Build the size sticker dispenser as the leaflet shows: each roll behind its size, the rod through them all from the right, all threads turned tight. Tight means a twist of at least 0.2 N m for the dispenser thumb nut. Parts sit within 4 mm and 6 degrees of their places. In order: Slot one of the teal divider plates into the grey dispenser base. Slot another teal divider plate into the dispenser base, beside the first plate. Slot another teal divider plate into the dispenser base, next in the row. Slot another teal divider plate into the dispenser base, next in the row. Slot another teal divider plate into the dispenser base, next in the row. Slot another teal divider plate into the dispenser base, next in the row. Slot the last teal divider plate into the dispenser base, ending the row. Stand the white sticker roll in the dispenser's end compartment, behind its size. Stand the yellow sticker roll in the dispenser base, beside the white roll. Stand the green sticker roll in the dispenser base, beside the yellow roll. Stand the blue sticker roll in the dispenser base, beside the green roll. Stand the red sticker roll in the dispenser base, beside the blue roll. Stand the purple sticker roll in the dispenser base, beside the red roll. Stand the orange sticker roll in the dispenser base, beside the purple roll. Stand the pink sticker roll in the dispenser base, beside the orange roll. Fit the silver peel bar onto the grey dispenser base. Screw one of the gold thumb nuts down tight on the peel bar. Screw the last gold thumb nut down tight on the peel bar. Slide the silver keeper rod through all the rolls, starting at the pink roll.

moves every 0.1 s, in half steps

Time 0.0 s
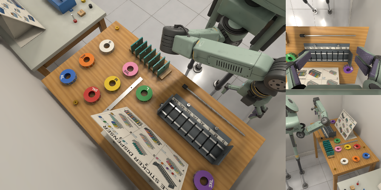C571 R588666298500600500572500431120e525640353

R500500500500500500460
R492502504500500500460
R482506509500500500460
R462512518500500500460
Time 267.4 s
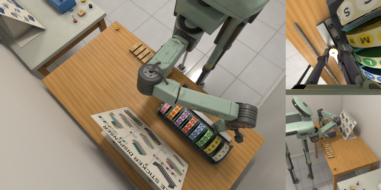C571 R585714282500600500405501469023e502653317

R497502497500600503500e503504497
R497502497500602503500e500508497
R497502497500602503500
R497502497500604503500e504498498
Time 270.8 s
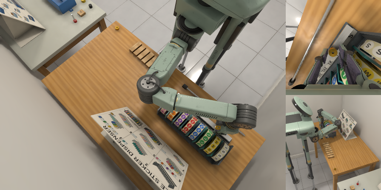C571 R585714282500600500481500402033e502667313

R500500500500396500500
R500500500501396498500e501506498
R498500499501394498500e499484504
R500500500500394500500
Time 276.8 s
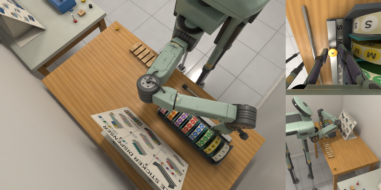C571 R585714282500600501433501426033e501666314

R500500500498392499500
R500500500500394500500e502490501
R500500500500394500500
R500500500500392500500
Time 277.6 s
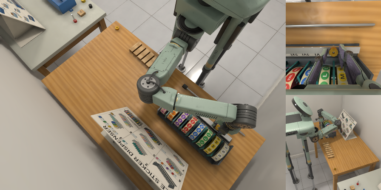C571 R585714282500600501578500437033e501667313

R500500500500392500500e500498500
R500500500500394500500e500484503
R500500500500394500500
R500500500500394497500
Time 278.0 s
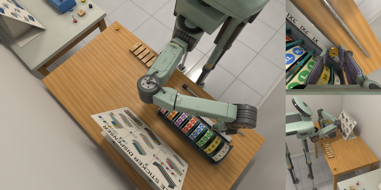C571 R585714282499600501600500504033e502667313

R500500500500394497500e497508500
R500500500500400500500e500484503
R500500500499418502500
R500500500500444500467
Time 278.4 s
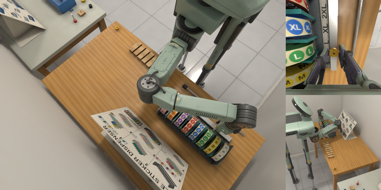C571 R585714282500600500568500574033e502667313

R500500500500492500500
R500500500500536500500
R500500500500572500500
R498500499500596500500
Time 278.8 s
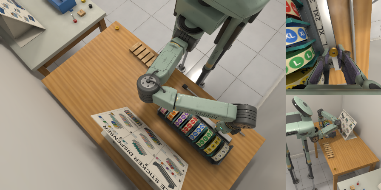C571 R585714282500600500584500555024e501666314

R498500499500606500500
R500500500500606503500
R500500500500608503500
R498500499500608500500
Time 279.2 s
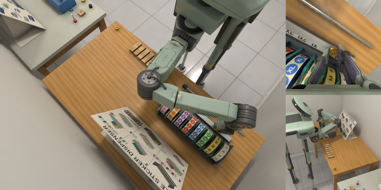C571 R585714282500600501597500477023e501660315

R498500499499606502500
R498500499500606503500
R500500497500606503500
R500500497500608503500
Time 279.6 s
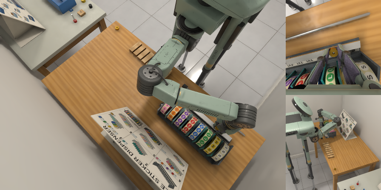C571 R585714282500600501550500413023e502654317

R500500497499606502500e502494501
R500500497500608500500
R500500497500608500500e500508497
R498500496500608503500e500506497
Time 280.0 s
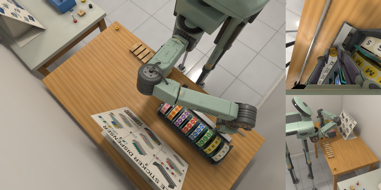C571 R585715282500600500471500404023e502653317

R498500496502604501500e502494501
R497500497500606500500e500502500
R497500497499608502500
R497500497500606503500e501500498
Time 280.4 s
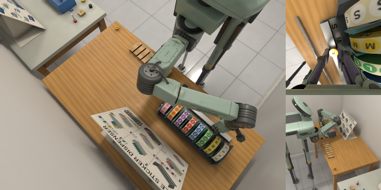C571 R585715282501600500407501463023e502652318

R497500497500606503500e501508496
R497500497500608503500
R497500497500608503500e501502498
R497500497500604503500e500506497
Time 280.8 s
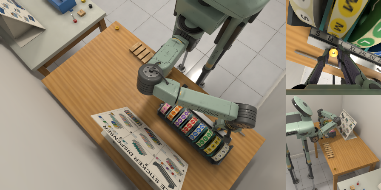C571 R586715282501600500409501542023e502653317

R496500499500604503500e502494501
R496500499500608503500e501502498
R496500499500608503500
R497500500502602501500
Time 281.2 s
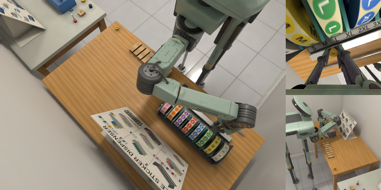C571 R585715282501600500459501591023e502652318

R497500500502584501500e505478507
R497500500503560503500
R497500500503534503500
hold
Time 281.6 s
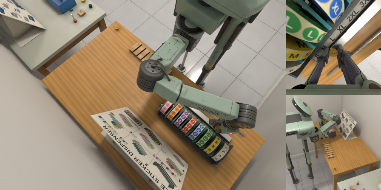C571 R585715282500600500506500600023e503648319

hold
R497500500502476501510
R497500500502450501500
R497500500502422501500
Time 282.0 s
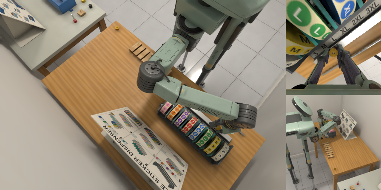C571 R585715282500600500482500598023e503649318

R497500500500402500500
R498500499500394500500
R500500500500394500500e497538487
R500502500500392500500
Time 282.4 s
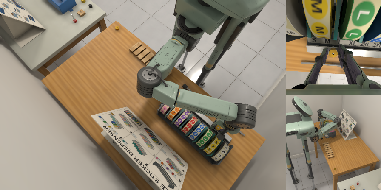C571 R585715282500600500423500563033e501656316

R500502500500394500500
R502500501500394500500
R502498501500394500500
R500500500500394500500
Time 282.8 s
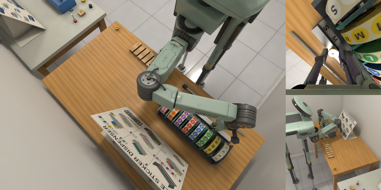C571 R585715282500600500403500477033e501662315

R500500500500394500500
R500500500500392500500e501530493
R500502500500394500500
R500502500501394498500
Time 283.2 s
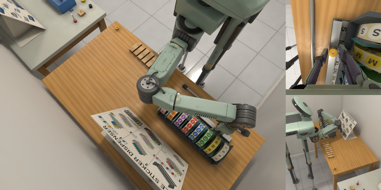C571 R585715282500600500441500419033e501668313

R500500500500392500500e502488501
R500500500500394500500
R500498500500394500500
R500500500501394498500e503510497
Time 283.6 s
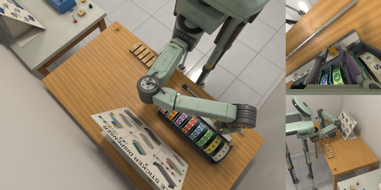C571 R585715282500600500518500402033e502668313

R500500500500392500500e500486503
R500500500500396500500
R500500500500394500500
R500500500501392498500e500500500
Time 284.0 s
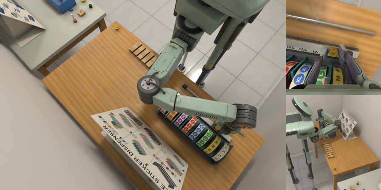C571 R585715282500600501589501455033e502668313

R500500500501392498500e496486505
R498500499498396499500
R500500500498392499500
R500500500500394500500
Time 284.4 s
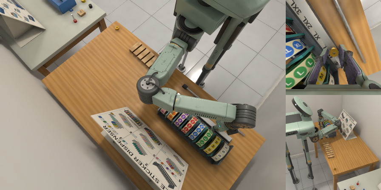C571 R585715282500600500594500534033e501668313

R500500500500396500500
R500500500500418500500
R500500500500442500467
R500500500500490500500e497490503
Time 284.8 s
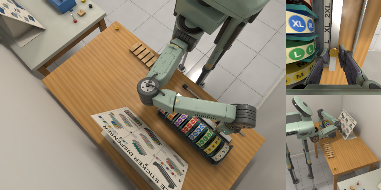C571 R585715282500600500565500576031e502672312

R500500500500536500500e498460509
R500500500500572500500
R498500499500598500500
R498500499502606501500
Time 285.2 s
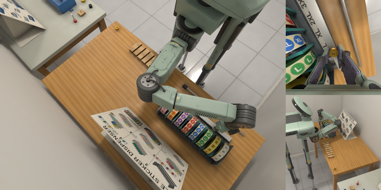C571 R585715282500600501596500528023e501665314

R498500499500608503500
R500500497499608502500
R500500497499610502500
R500500497499608502500e502480504
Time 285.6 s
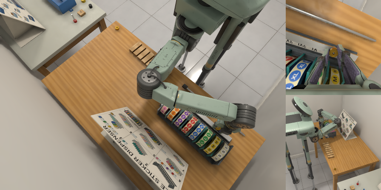C571 R585715282501600501587500450023e501659316

R500500497500608503500
R500500497500608503500
R500500497500606503500
R498500496500608503500
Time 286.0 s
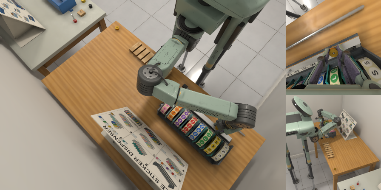C571 R585715282501600501533500406023e502654317

R497500497500608503500e503482505
R497500497500606503500e498506499
R497500497500606503500e501510496
R497500497500610503500
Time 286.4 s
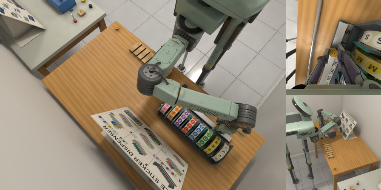C571 R586715282500600500445500416023e502653317

R497500497502610501500e501502498
R497500497502606501500e498504499
R497500497500608503500e500506497
R497500497500608503500e498506499
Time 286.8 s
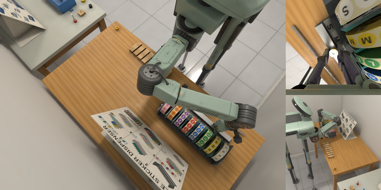C571 R586715282500600501402501482023e502653317

R496500499500608503500
R496500499500608503500e497502500
R496500499500608503500e500506497
R497500500500606503500e504490501
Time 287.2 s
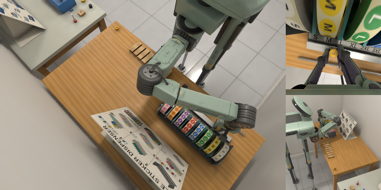C571 R585715282501600500419501559023e502653317

R497500500500606503500e501502498
R497500500502608501500
R497500500502602501500
R497500500502586501500e508474506
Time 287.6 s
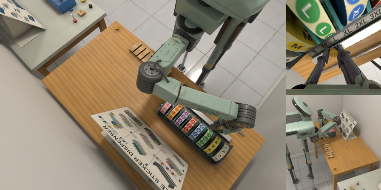C571 R585715282501600500484500599023e502650318

R497500500502562501500
R497500500502532501500
hold
hold
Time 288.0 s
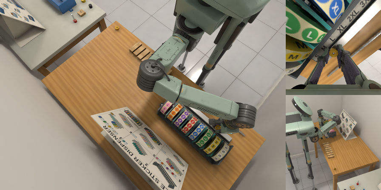C571 R585715282501600500505500600023e503648319

R500500500502478501510
R500500500502450501500
R500500500502422501500
R500500500500404500500e495536488
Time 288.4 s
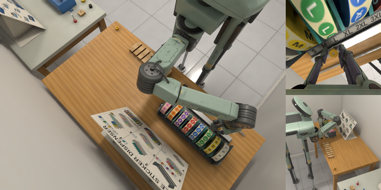C571 R585715282500600500471500596033e502650318

R500500500500396500500
R500502500500392500500
R500502500500394500500
R500500500501392498500
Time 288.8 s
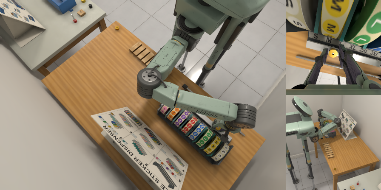C571 R585715282500600500407500537033e501658316

R500500500501396498500
R500500500500394500500e503532490
R500500500500392500500
R500502500500392500500
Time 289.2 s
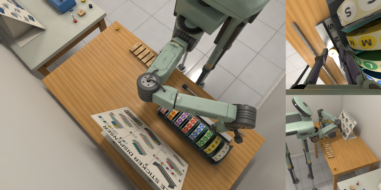C571 R585715282500600501406500466033e501664314

R500500500498394499500
R502500501498392499500
R500500500500392500500
R500500500500394500500e502490501
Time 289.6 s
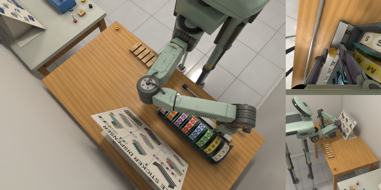C571 R585715282500600500460500408033e501668313

R500500500500396500500
R500500500500392500500
R500502500501392498500e503510497
R500500500501394498500e500486503
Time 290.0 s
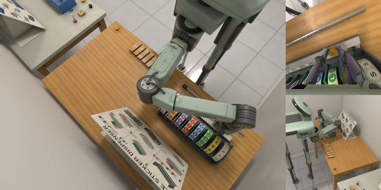C571 R585715282500600501547500412033e501668313

R500500500500396500500
R500500500500392500500
R500502500500392500500e500514497
R500500500500392500500e497488503
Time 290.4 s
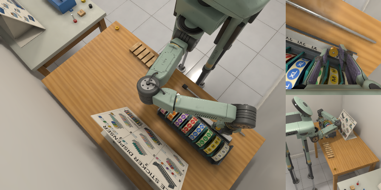C571 R585715282500600500597500474033e502669313

R500500500500392500500
R500500500501394498500
R500502500501396498500
R500502500500400500500
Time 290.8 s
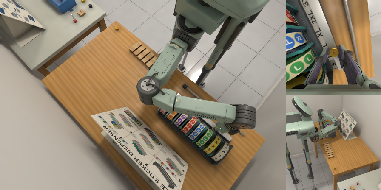C571 R585715282500600501590500543033e502670313

R500500500500414500500
R500500500500442500467
R500500500500492500500
R500500500500538500500
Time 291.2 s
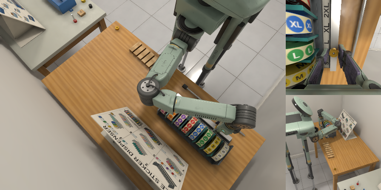C571 R585715282500600501566500575029e502672312

R500500500500572500500e495452512
R500500500499596502500
R498500499499608502500
R498500499500606500500
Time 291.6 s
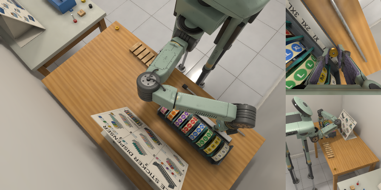C571 R585715282500600500600500508023e501663314

R498500499502606501500
R500500497502608501500
R500500497500608503500e502482504
R500500497500604503500
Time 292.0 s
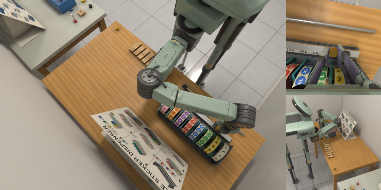C571 R585715282500600501575500434023e501658316

R500500497500576503500
R500502497499550502500
R498502496499538502500
R498502496502536501500
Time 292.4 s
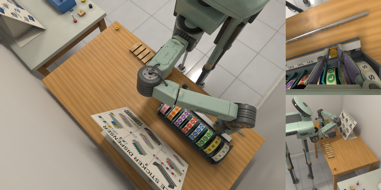C571 R585715282500600500544500410023e501655317

R498502496502536501500
R498502496502540501500
R497502497500566503500
R497502497500588503500e502492501
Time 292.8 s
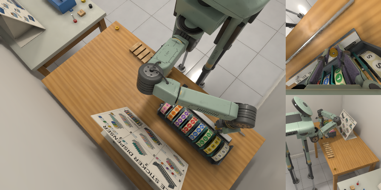C571 R585715282500600500512500401023e502652318

R497502497502574501500
R497502497502550501500
R497502497502540501500e500506497
R497502497502536501500e499522492
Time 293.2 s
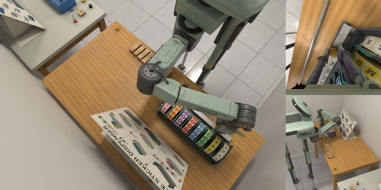C571 R585715282501600500468500405023e502652318

R497502497502536501500
R497502497502540501500
R497502497502566501500e503488503
R497502497502588501500e500508497
